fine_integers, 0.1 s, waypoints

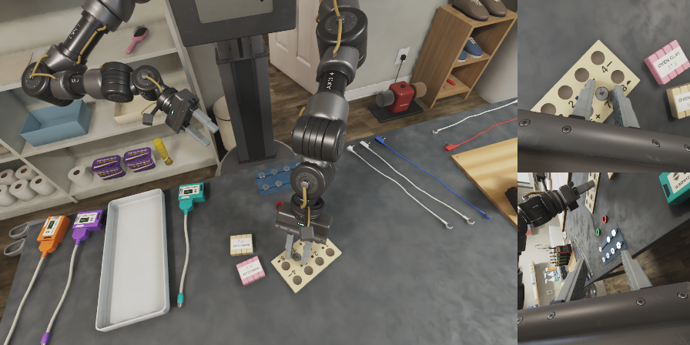R 438 -128 980, 59 64 -49, -8 -56 -83, 50. L 758 39 864, 40 -24 -88, -50 -86 0, 26. Camera 973 -19 1479, -61 1 -79, 14 99 -10
43792,-12837,98021,-21011,4538,-6445,5030,75818,3930,86409,28315,-7620,7037,2631

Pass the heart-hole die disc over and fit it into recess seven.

43792,-12831,98029,-20928,4592,-6384,5030,74954,4196,89732,28292,-7574,6969,3243
